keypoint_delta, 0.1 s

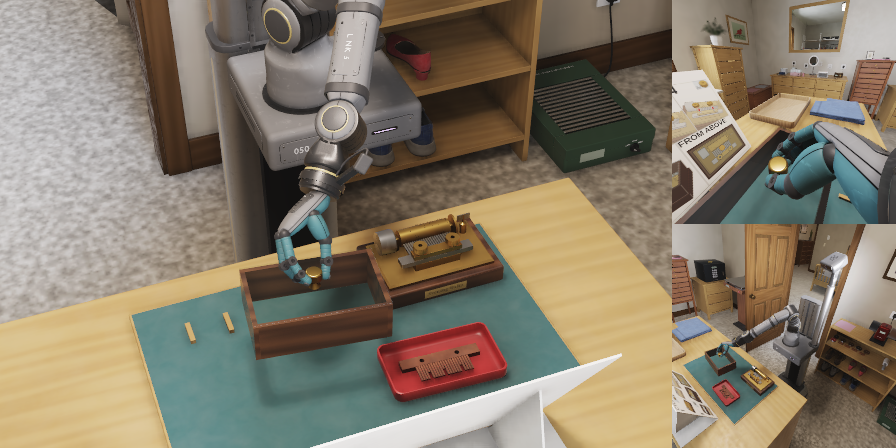R -66 1040 1119, 27 71 -64, -92 0 -39, 15, tips 12 23 104, 21 52 105, 4 49 105. Base. Camera 1221, -2 65 76, 100 3 0

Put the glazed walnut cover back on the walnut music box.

R538471543490501497517502508t502511497i499495499m500494497 B500500500
